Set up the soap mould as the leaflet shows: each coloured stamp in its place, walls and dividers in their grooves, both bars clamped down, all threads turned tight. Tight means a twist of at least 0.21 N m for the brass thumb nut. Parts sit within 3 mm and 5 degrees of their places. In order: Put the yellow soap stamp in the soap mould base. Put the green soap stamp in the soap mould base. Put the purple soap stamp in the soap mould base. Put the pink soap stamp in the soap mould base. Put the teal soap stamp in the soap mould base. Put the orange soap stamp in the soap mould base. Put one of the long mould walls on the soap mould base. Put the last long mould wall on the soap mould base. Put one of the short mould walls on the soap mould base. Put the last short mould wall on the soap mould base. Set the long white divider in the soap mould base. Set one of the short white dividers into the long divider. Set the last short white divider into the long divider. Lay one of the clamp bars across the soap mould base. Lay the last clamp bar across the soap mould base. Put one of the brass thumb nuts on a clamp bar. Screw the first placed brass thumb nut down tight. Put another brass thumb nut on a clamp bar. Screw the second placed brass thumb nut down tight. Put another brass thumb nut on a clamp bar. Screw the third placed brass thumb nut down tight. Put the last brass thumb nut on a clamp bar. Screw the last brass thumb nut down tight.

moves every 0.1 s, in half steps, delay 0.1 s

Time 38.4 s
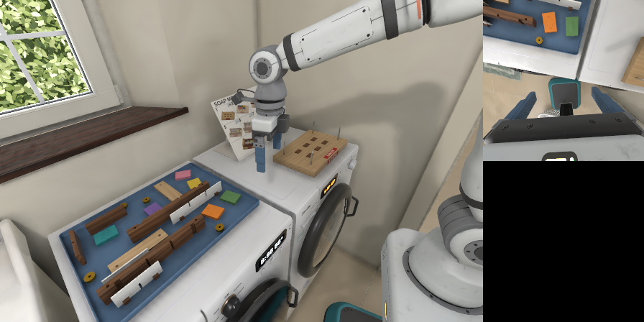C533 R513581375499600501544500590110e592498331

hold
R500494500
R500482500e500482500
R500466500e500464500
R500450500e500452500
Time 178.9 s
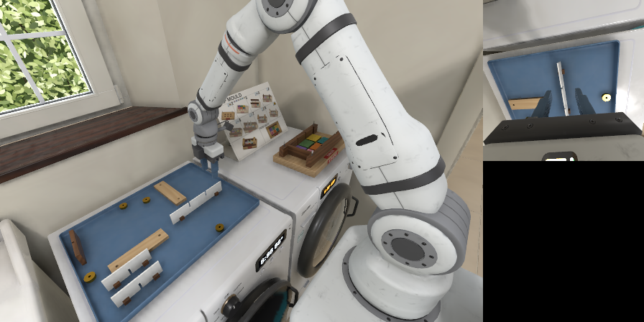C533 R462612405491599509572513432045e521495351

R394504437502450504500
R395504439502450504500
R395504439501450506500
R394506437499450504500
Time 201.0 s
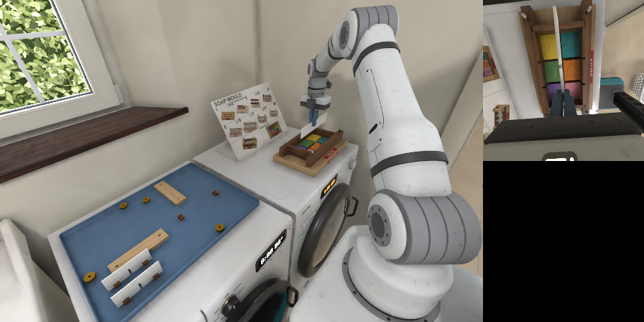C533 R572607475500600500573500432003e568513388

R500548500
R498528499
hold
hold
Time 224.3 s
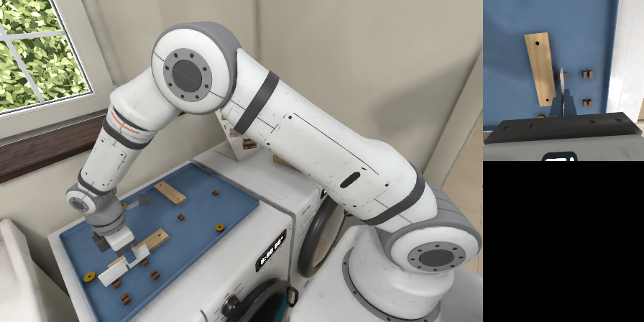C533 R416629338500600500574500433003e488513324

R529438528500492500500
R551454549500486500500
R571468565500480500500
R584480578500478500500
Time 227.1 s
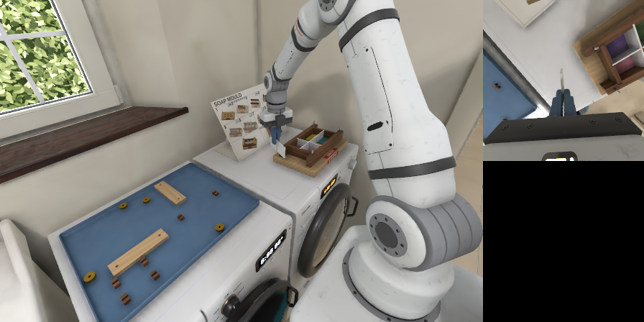C533 R529605442499600499594501533003e549495368

R587492583501476498500
R586490582502476501500
R588490582502476501500
R588492582500474500500
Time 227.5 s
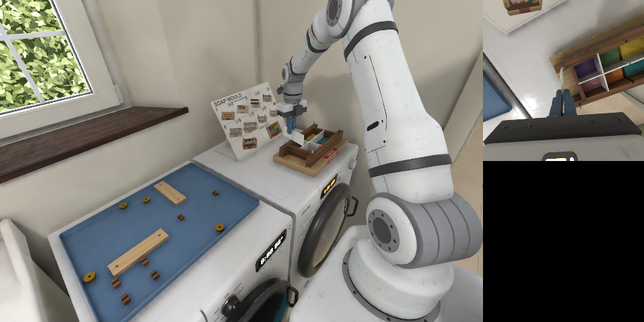C533 R547603459500600500587501549003e557502377

R587492583501474498500
R587492583501476498500
R586494582502478501500
R577506573502480501500
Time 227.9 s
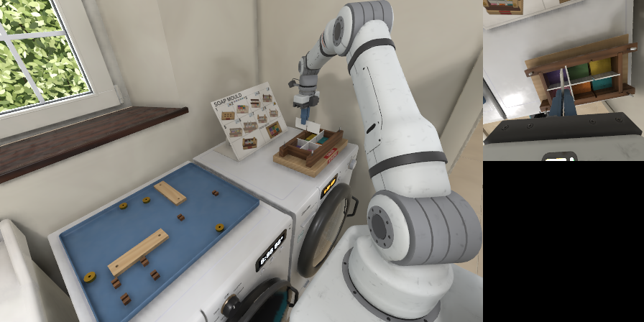C533 R565601476500600500577500564003e565513388

R565522560500482500500
R541542538501488498500
R519556521501494498500
R507558508
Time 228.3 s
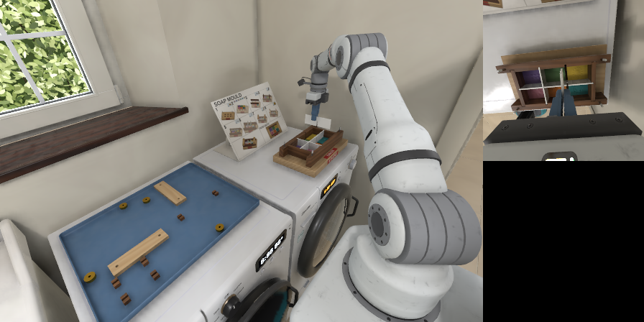C533 R578605488500600499569501573003e571527397

R502548501
R501528498
hold
R500500500
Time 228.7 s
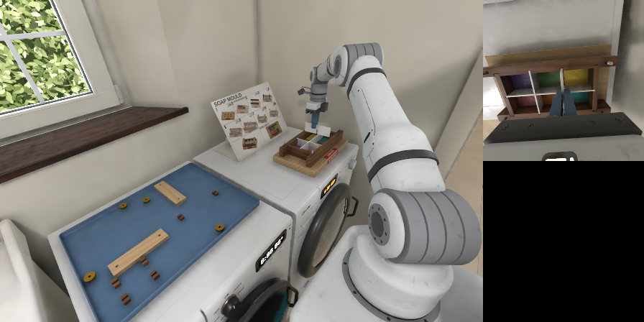C533 R579615489500600500568500573003e572532400

hold
hold
R500504500
R500510500500498500500
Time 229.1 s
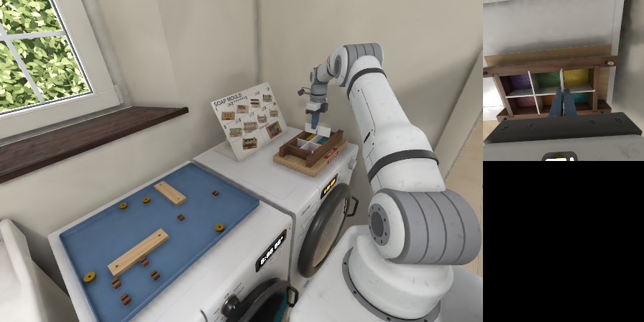C533 R579615489500600500568500573003e572532400

R500514500
R500514500
R501512498
R500512500
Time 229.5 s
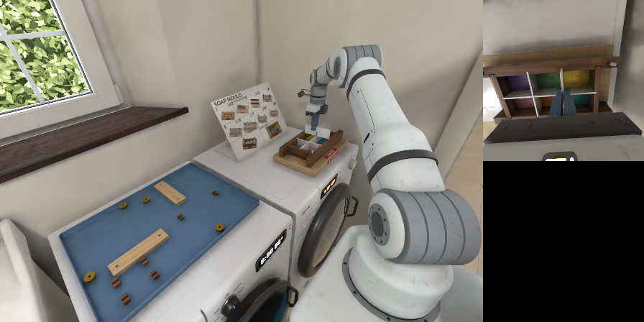C533 R579617489500600500568500574003e572533400

R500508500
hold
hold
R500516500
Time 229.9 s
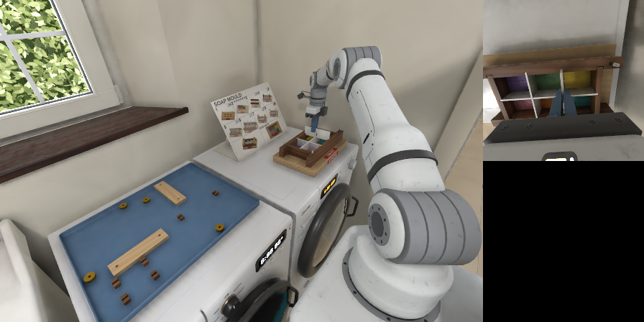C533 R579619489500600500568500574003e572533400

R500532500
R500542500
R500536500
R500528500
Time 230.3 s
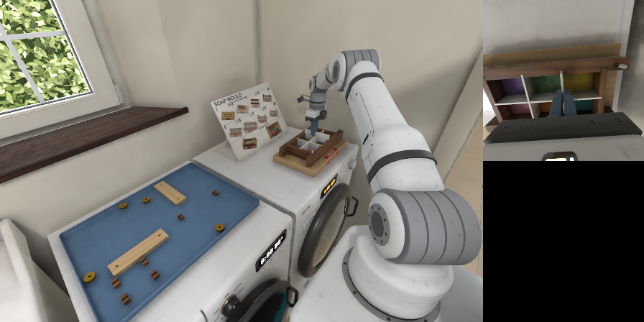C533 R579624489500600500568500574003e572536401

R500520500
R500510500
R500506500
hold
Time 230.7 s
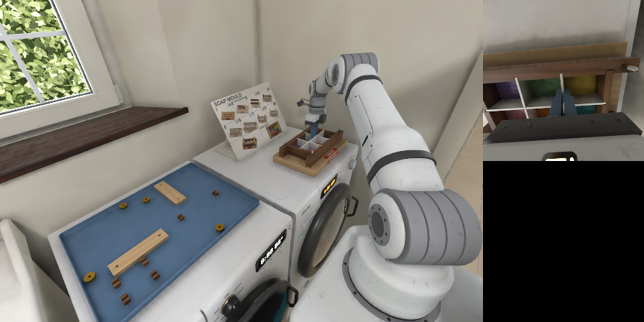C533 R579628489500600500568500574003e572537402

hold
R500506500500500500510
hold
hold
R500502500
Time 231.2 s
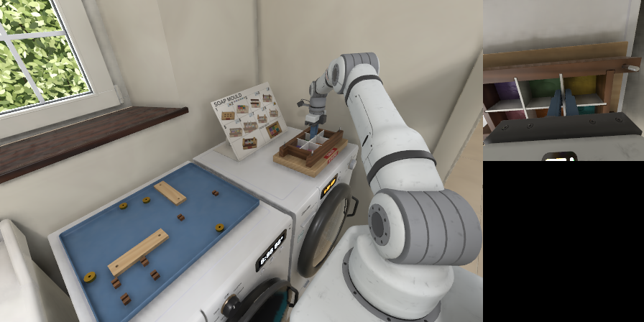C533 R579629489500600500568500573012e572537402

hold
hold
hold
R500478500
R497456497500502500540
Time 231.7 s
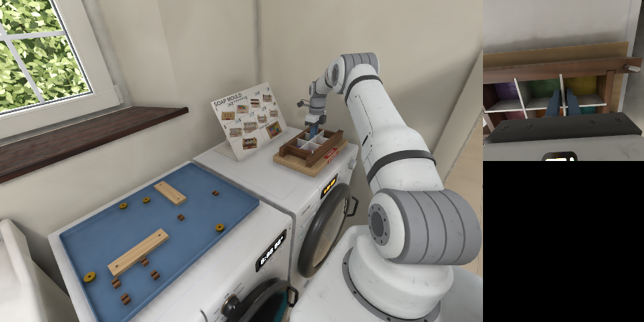C533 R579629489500600500568500574013e572537402

R483434486500506500540
R464432468498510499540
R437450447498516499533
R417476431500522500500
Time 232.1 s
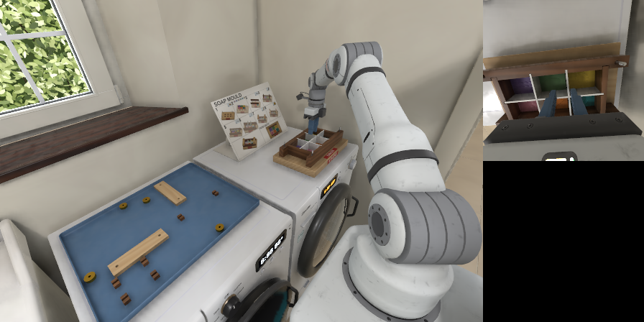C533 R576618486500600500570500571032e570529398

R406496422500526500500
R406502422500526500500
R408506420497526500500
R408506420499526502500
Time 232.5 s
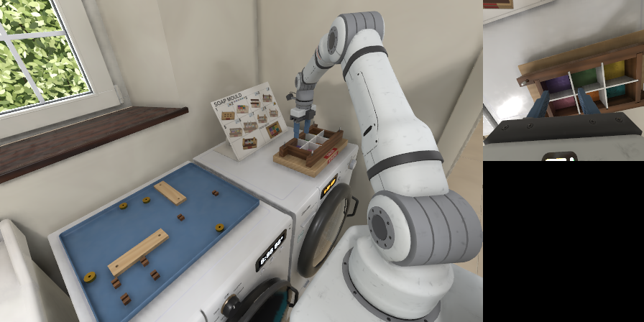C533 R558615472500600501581499558056e561514389

R406504422500526500500
R405504421500526500500
R406506422500526500500
R406506422499526502500
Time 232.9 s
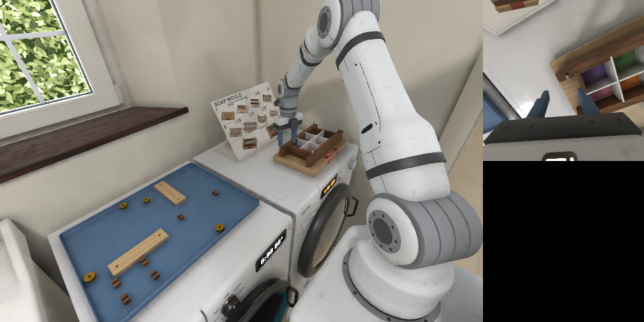C533 R539617456500600501591500542056e552505380

R408504420497526500500
R408504420498526499500
R408506423500526500500
R408506423500526500500
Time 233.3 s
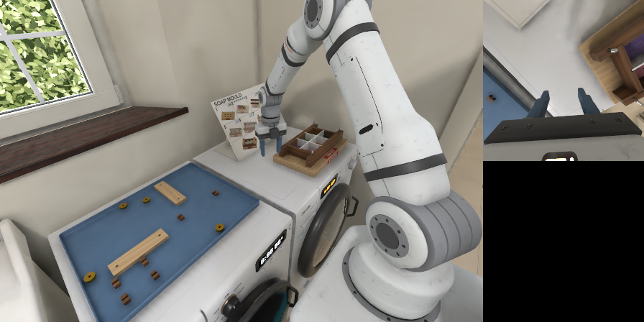C533 R519618440500600500597500525056e543500372

R408504423499526502500
R406506422499526502500
R406506422500526500500
R408506420500526500500
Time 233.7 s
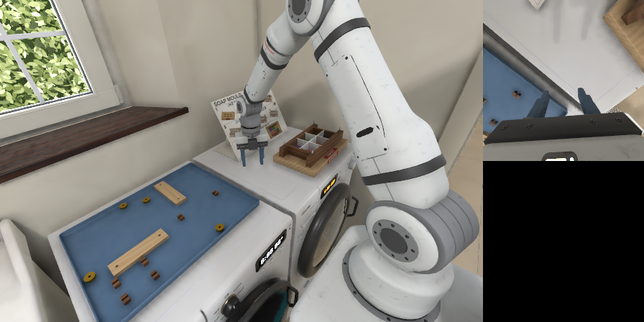C533 R500619424500600500600500507056e534497365

R406504422500526500500
R408506423499526502500
R408506423499526502500
R408506423500526500500
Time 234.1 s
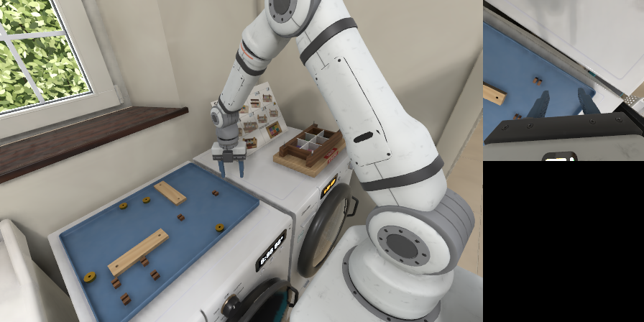C533 R481620409500600500599500488056e524497357

R406506422500526500500
R406506422500526500500
R408506423499526502500
R408506423499526502500
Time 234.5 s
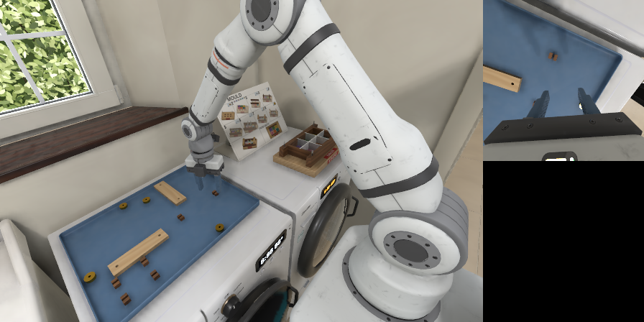C533 R462622393501600500595500470056e514499350

R406504422500526500500
R406506422500526500500
R406506422502526501500
R408508423500526503500
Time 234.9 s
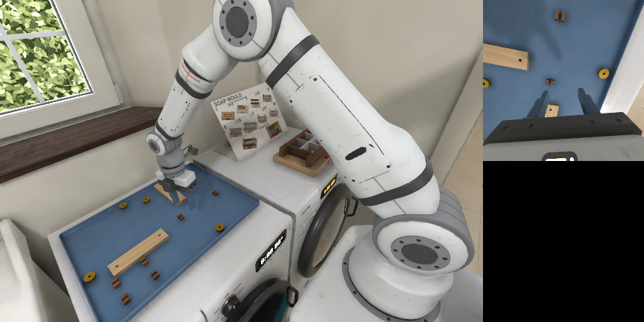C533 R443623377501600500588500453056e504503343

R407506425499524502500
R413510427500524500500
R425520440500520500500
R445532453500516500500
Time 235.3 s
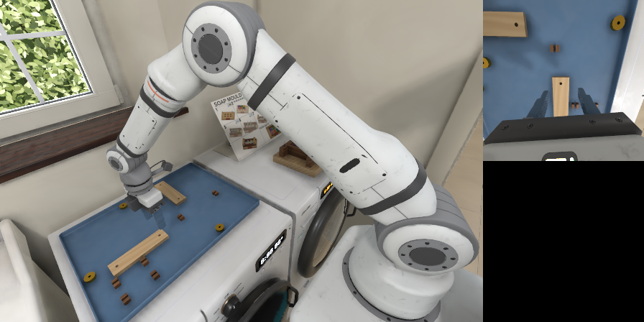C533 R424624362500600500579500438056e493510336

R469542475
R489542491
R500528500
R502510501500500503500
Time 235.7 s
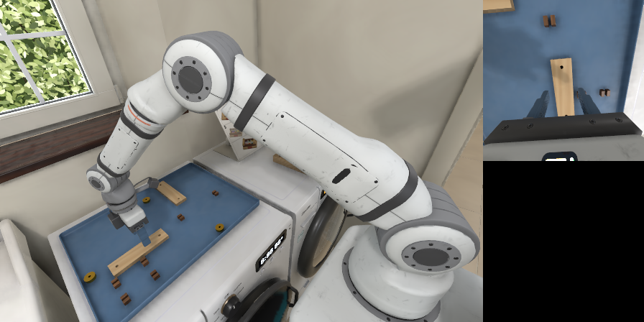C533 R416632355501600500574499433056e487517333

hold
hold
hold
R500512500
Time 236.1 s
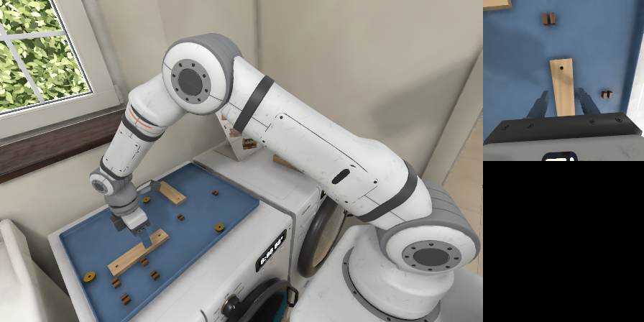C533 R417633356500600500574500433056e486517333

R501524498
R501530498
R500528500
R500526500
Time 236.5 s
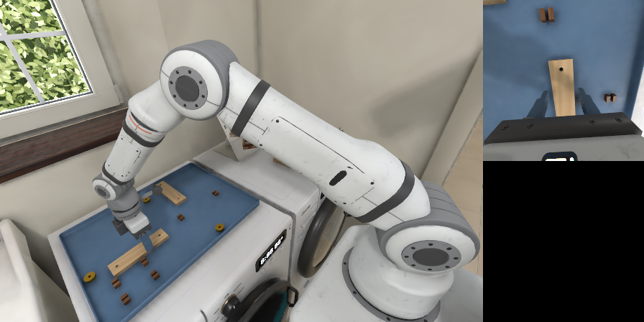C533 R417638355500600500574500433056e485519334

R500522500
R500512500
hold
hold
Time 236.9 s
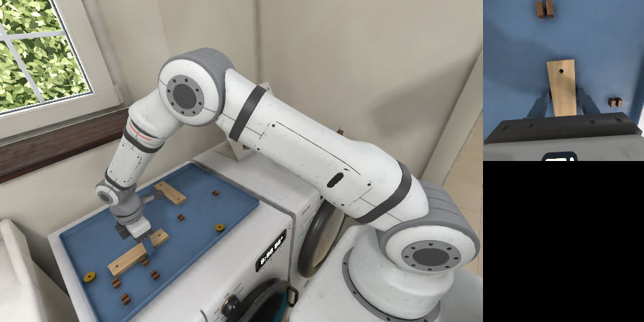C533 R417642356500600500574500433056e483522334

R500500500500500500460
R500500500500500500460
R500500500500500500460
R501500498500500500460
R501500498500500500460
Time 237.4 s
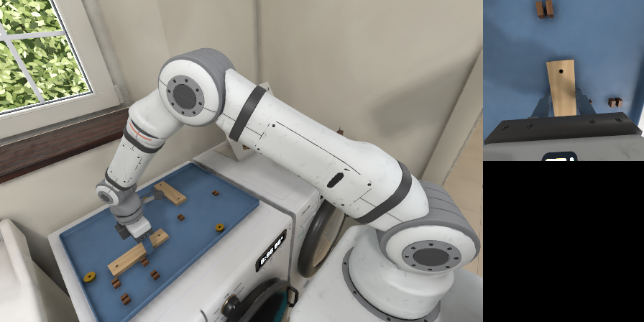C533 R417642356500600500574500433046e483522334

R500498500500500500490
R500498500500500500490
R500500500500500500490
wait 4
R502478501
R503458503
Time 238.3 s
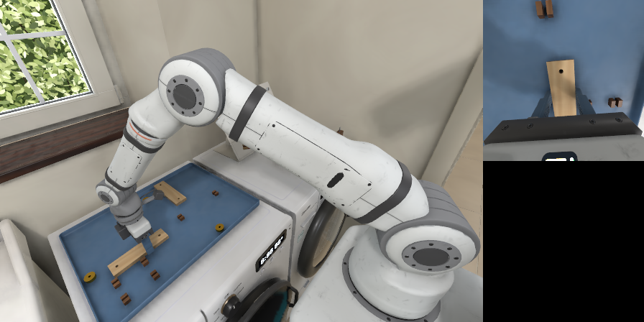C533 R417642355500600500574500433045e483522334

R511440509500496500500
R525438517500492500500
R545444536500484500500
R568456552498478499500
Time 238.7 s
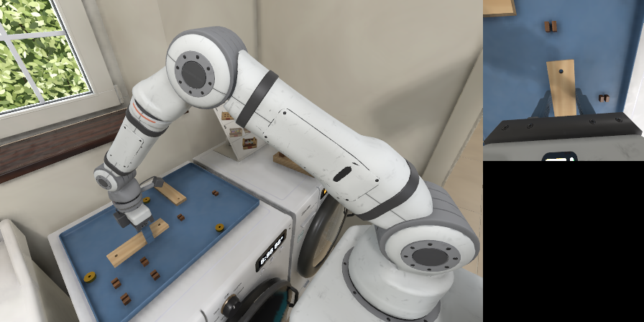C533 R420630358500600500577501436045e488515334

R585470566498472499500
R592478571500468500500
R595482574500468500500
R595482574500468500500
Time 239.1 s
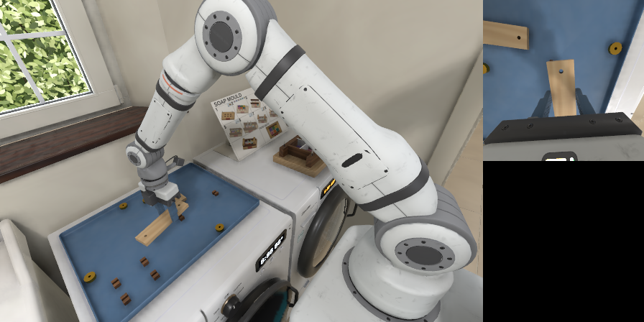C533 R437625371499600500588501453045e499506340

R596484575500468500500
R595484574501468498500
R596482572501468498500
R595482574500468500500
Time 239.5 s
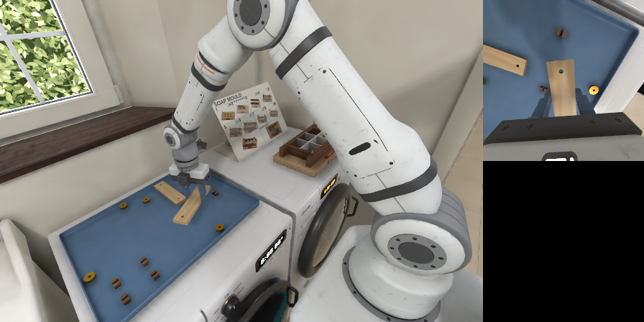C533 R456621386499600500596501473045e510499346

R595484574498468499500
R595484574498468499500
R593484573501468498500
R595482574500468500500
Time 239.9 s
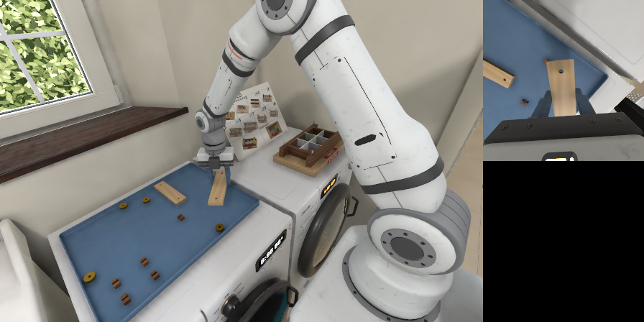C533 R476618401499600499600500496045e521496352

R595484574500468500500
R595484574500468500500
R595484574501468498500
R595482574501468498500
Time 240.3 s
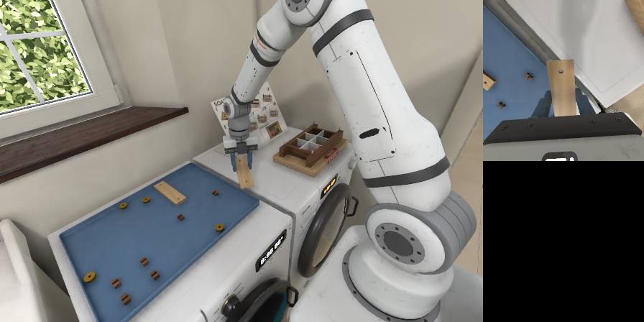C533 R495615416499600499598501518045e532494358

R593484575500468500500
R593484575500468500500
R595484574500466500500
R595484574501466498500
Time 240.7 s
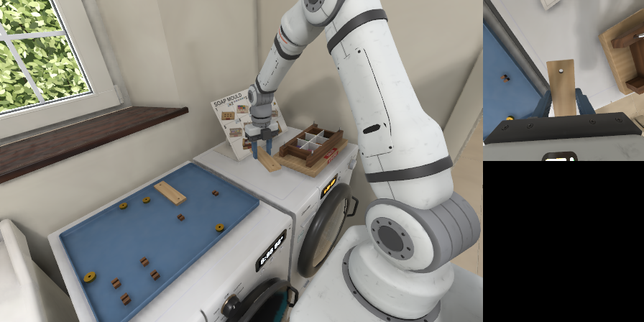C533 R514612431499600499592501540045e541494364

R593484575501468498500
R593484575500468500500
R593484573500468500500
R590490570502470501500
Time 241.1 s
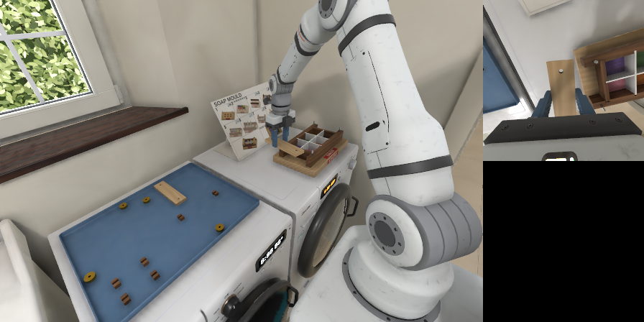C533 R534609446500600499580501560045e550497371

R578502560503474500500
R560518546500480500500
R533534526501488498500
R512540510
